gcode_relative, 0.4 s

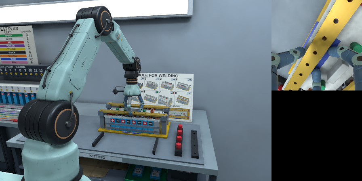R 481 -94 121, -14 -2 -99, 99 -1 -14, 49, tips 0 -32 147, 28 16 147, -28 16 147. Base. Camera -453 -362 526, 93 24 -28, 25 -97 -3

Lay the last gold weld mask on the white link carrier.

G91 G1 X2.3 Y-35.4 Z35.7 A0.0 B-1.2 C0.0 S41.3
M100 (index) -2.9 -1.9 -0.3
M100 (middle) 2.2 -1.0 0.1
